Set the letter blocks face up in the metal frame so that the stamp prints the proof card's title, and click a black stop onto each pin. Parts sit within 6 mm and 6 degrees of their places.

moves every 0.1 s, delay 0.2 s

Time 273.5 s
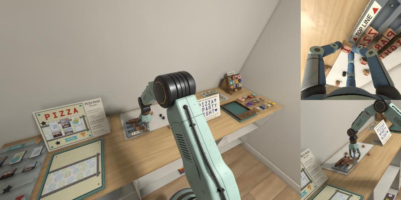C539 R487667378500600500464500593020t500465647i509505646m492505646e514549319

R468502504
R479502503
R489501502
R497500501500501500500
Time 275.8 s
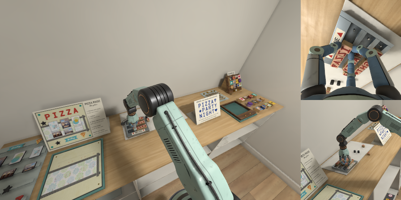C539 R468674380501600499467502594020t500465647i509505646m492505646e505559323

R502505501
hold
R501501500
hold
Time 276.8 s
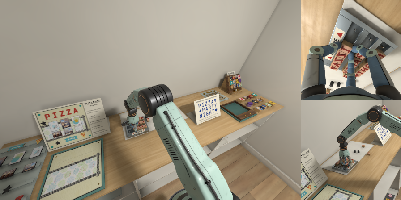C539 R469676381501600499466502594020t500465647i509505646m492505646e505560323

Rt500496500i503502501m496503501
Rt500508501i498499501m500502503
Rt500511501i496498501m506500502
Ri496498500m510499500
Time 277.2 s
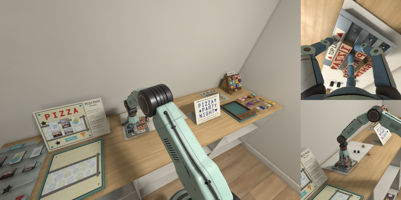C539 R469675381501600499467502594041t500448646i516508646m486508646e505560323

Rt500504501m511499500
Rt500502500m508500499
Rm502500499
Rm495501499
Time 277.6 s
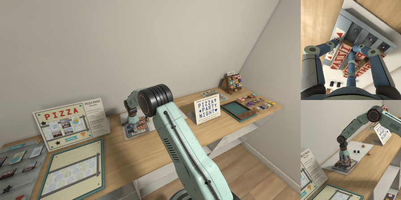C539 R469676381501600499467502594028t500456647i512506646m496506647e505560323

Rm491501500
R500499500
R500494500m496501501
R502488501
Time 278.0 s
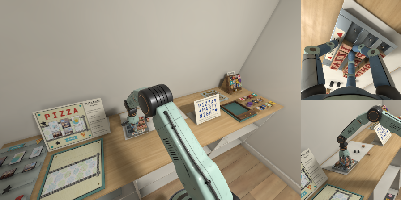C539 R469675381501600499467502594030t500456646i512506646m490507646e505560323

R510488505
R520492511
R534496518
R544497524500499500500
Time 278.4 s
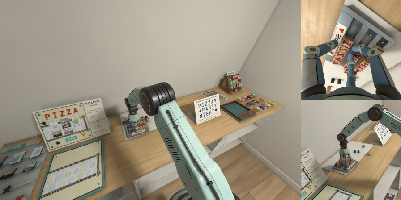C539 R473671383501600499467502594031t500456646i512506646m488507647e508557323

R552499528
R555500530501499500500
R558500532
R558500532
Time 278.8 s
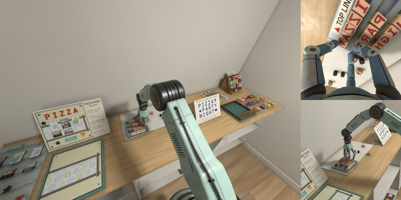C539 R495670394500600499465501594031t500456646i512506646m488507647e519558329

R558501532500499500500
R557501531
R557501531501499500500
R558500531
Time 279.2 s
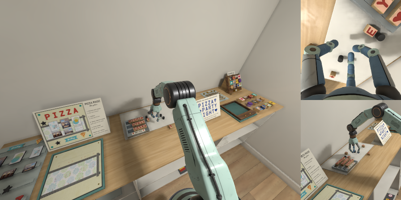C539 R520670408500600499464501593031t500456646i512506646m488507647e532563335

R557500531
R556501530501499500500
R551503528
R544504524
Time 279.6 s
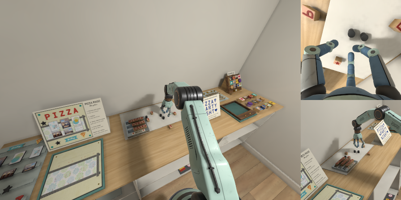C539 R545671421499600499463500593031t500456646i512506646m488507647e545573342

R532506518
R520507511
R510505506
hold
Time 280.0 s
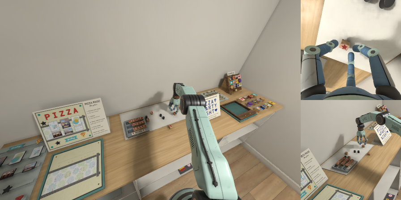C539 R560673429499600500463500593031t500456646i512506646m488507647e553587346

hold
R500500500
hold
hold
R500504499
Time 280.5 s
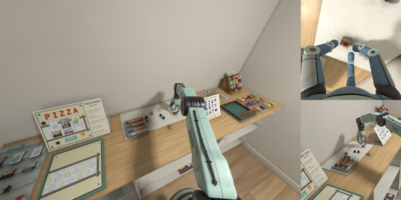C539 R561673429500600500463500593031t500456646i512506646m488507647e553588346

R500508498
R500511499
R500511500500501500500
R500509500
R500505500
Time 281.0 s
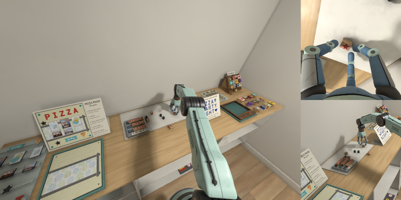C539 R561677429500600500463500593031t500456646i512506646m488507647e553590346

R500503500
hold
hold
hold
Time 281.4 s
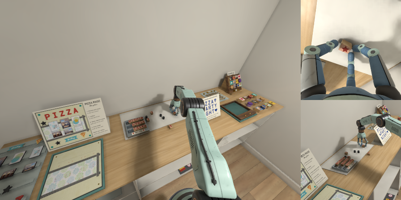C539 R561679429500600500464500593031t500456646i512506646m488507647e553591346

Rt500510500i496498500m503498500
hold
Ri497499500
Rt500504500
Rt500505500i498499500m502497500
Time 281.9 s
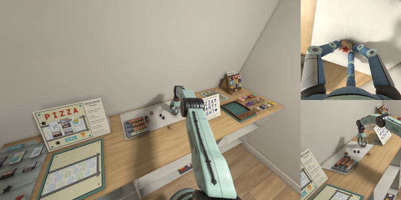C539 R561679429500600500464500593023t500464647i509506647m490506647e553590346

Rt500507499i498497499m503496499
Rt500507499m503495499
Rt500508497i498495498m503494497
Rt500508497m503493497
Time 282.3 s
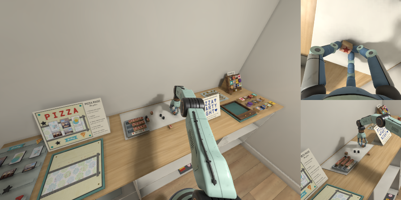C539 R561679429500600500464500593021t500465647i509506647m491506648e553590346

Rt500509496i498494497m502493495
hold
hold
R500494500
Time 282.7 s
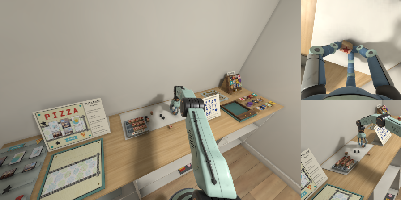C539 R561679429500600500464500593020t500465646i508505646m492505646e553591346

R500487500
R500480500
R498478500
R491481496
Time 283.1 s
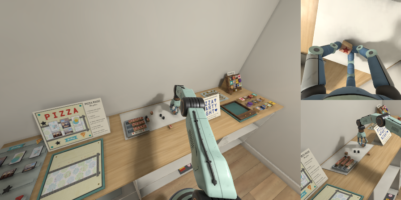C539 R561675429500600500464500593020t500465646i508505646m492505645e553587346

R480486492
R467491487
R456494482
R449497479
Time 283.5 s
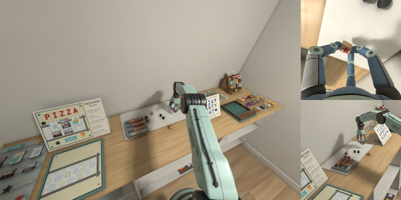C539 R555668427500600500464500593020t500465646i508505646m492505645e549578343

R445499478
R443500477
R443499477
R445499477
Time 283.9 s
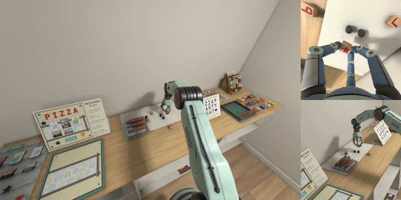C539 R532667418500600500464500593020t500465646i508505646m492505645e537567338

R444500476
R444500477499501500500
R443500477
R444499477
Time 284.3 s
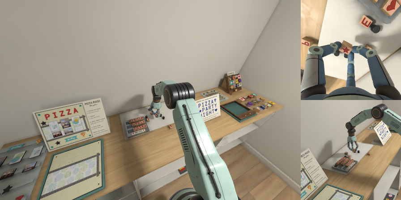C539 R508667408500600500464500593020t500465646i508505646m492505645e524562333

R444499477
R444500477
R445501478
R450501480
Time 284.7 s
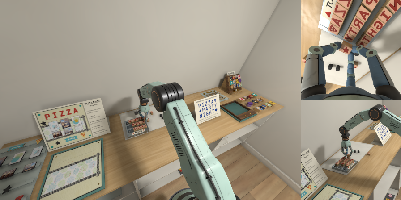C539 R484667398500600500464500593020t500465646i508505646m492505645e512562329

R458501483
R470501487
R480502492
R489501496
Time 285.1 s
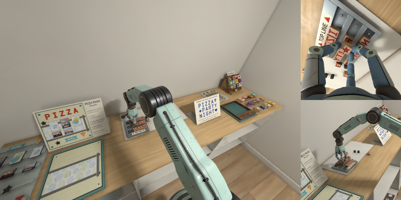C539 R463667390500600500464500593020t500465646i508505646m492505645e503564325

hold
hold
hold
hold
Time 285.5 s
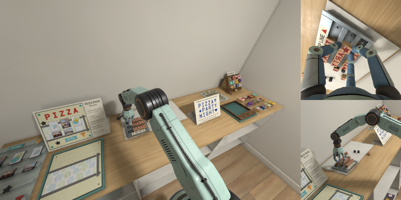C539 R459668389500600500464500593020t500465646i508505646m492505645e502565325

hold
R500500500
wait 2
R500501501499501502500
R500503502498501504500
R501505502497501504500
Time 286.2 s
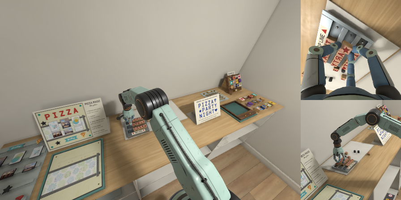C539 R459668389500600500464500593020t500465646i508505646m492505645e502565325

R500506501
R500506500
R500506500
R500505500
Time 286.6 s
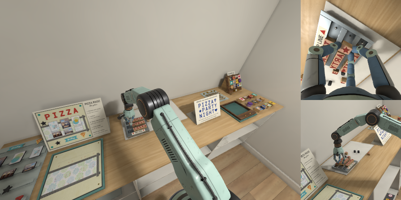C539 R459670389495600497466502594020t500465646i508505646m492505645e503567326

R500505500
R500505500
R500506500
R500505500
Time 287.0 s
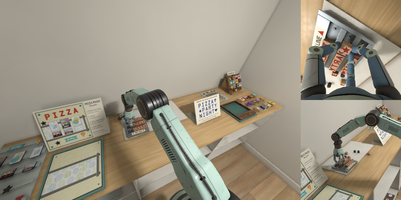C539 R459672389495600497466502594020t500465646i508505646m492505645e502568327

R500505500
R500504500
R501504500
R502503501
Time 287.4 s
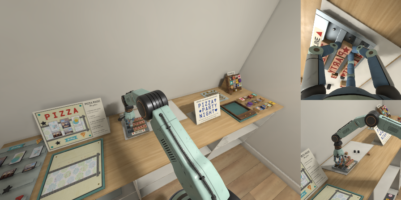C539 R459674389495600497466502594020t500465646i508505646m492505645e502569327

R501502501
R501501500
hold
R500500500
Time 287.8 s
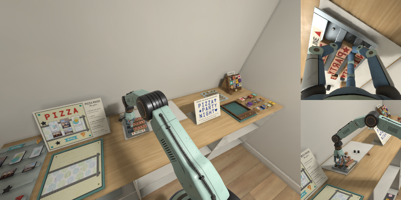C539 R460675390495600497466502594020t500465646i508505646m492505645e502570328

hold
hold
Rt500489500i505503500m495503500
Rt500482499i508505499m492505499
Rt500478498i509505499m491505499
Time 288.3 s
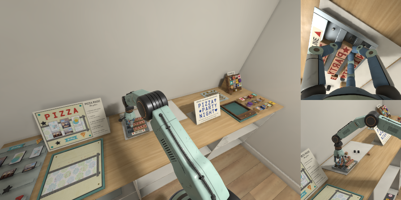C539 R460676389495600497466502594020t500465646i508505646m492505645e502570328

Rt500495500i503502500m491506500
Rt500507501i498499501m494505503
Rt500511501i496498501m499504504
Rt500507501m508500502
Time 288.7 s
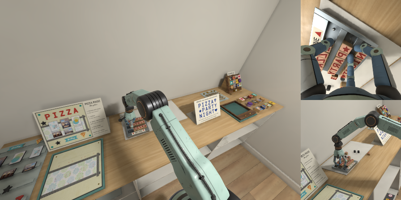C539 R460675389495600497466501594040t500450646i515509645m484508643e502570328

Rt500504500i498499500m511500500
Rm512500500
Rm510500500
Rm504500500
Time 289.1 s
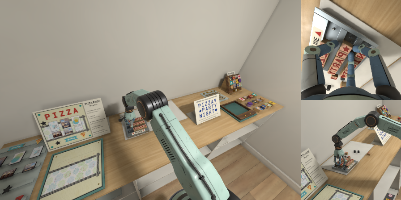C539 R460675389495600497466501594028t500458646i512507646m493506645e502570328

Rm496500500
R500499500m488500500
R500494500m487497499
R501488500500502500500m492501499
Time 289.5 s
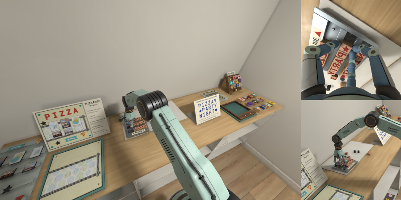C539 R460675389495600497466501594027t500458646i512507646m492506645e502570328

R508488499500509500500m499501500
R517491499500517500500t500499500m503502501
R529495498499528499500m503501502
R538497497498539498500i500500501
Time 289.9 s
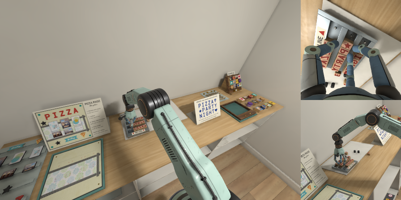C539 R462671389495600497474501597031t500458646i512507646m486506645e504567327

R543499496498545498500t500499501
R547500496498549498500
R549500496498551498500
R549500496498550498500
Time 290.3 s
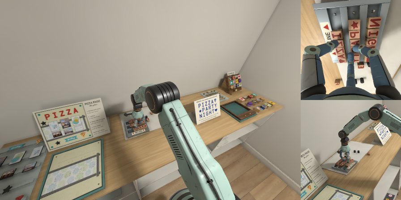C539 R481670388496600498541504591031t500457647i512507647m488507646e514556326

R549500496499551498500
R549500496499551498500
R549499496498551498500
R548500496498550498500
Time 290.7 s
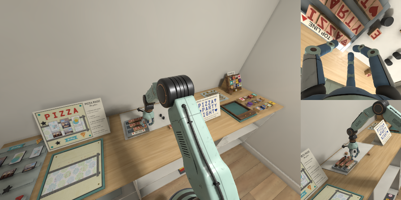C539 R502670386496600499593504537031t500457647i512507647m488507646e524550325

R548500496499550498500
R548500496500550498500
R549500495499551498500
R546501496499548498500
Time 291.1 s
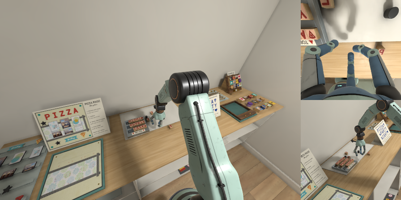C539 R524670384498600500593502463031t500457647i512507647m488507646e534546324

R544505497500546498500
R538510497500540499500
R527511497500529499500
R518509499500518499500
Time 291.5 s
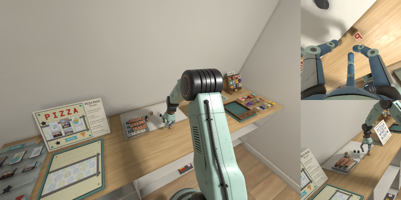C539 R542673382499600500550501413031t500457647i512507647m488507646e543545324

R508505500500509499500
hold
R500500499
R500500499500500500500
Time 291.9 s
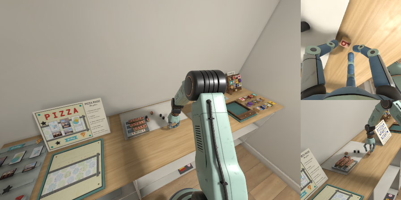C539 R547675382500600500534500406031t500457647i512507647m488507646e545546325

R500500500
hold
hold
R500501501500498500500
R500503503500497500500
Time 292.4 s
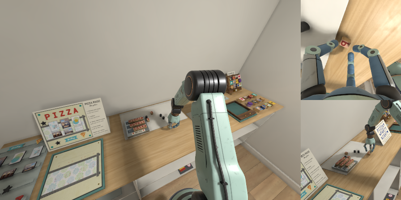C539 R547675381500600500534500406031t500457647i512507647m488507646e545546325

R500508502
R500512501500499500500
R500511501
R500509500
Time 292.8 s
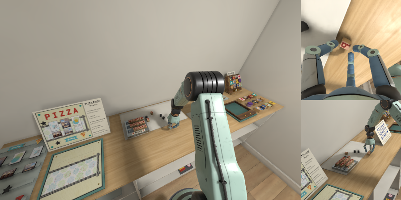C539 R547678382500600500536500407031t500457647i512507647m488507646e545548327

R500506500
R500503500
hold
hold
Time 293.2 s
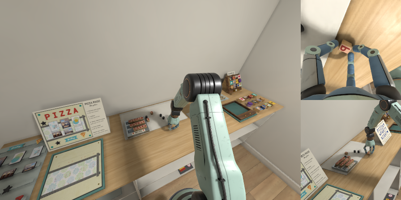C539 R547681382500600500537500407031t500457647i512507647m488507646e545550328

Rt500510500i497498500m503498501
hold
Rm503498500
hold
Rt500505499i498498499m503498498
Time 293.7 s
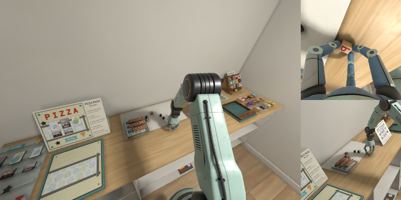C539 R547681382500600500537500407024t500464647i510506647m490506647e545550328

Rt500506498i497496498m504497497
Rt500507497i496496498m505496497
Rt500508497i496495498m504495498
Rt500508497i497494497m502495499
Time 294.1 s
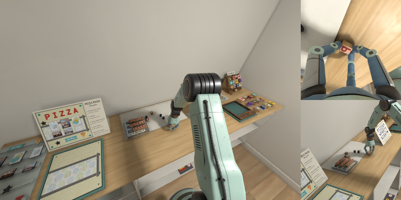C539 R547681382500600500537500407020t500465647i508506647m493506646e545550328

Rt500509497i498493497m500494499
hold
hold
R500492500
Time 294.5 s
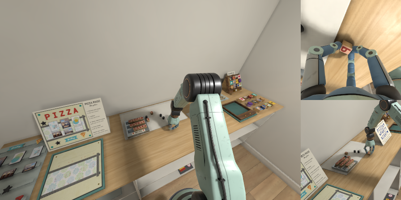C539 R547681382500600500537500407019t500466646i508505646m493505646e545550328

R500484500
R500476500
R499474500500499500500
R492478499499492500500
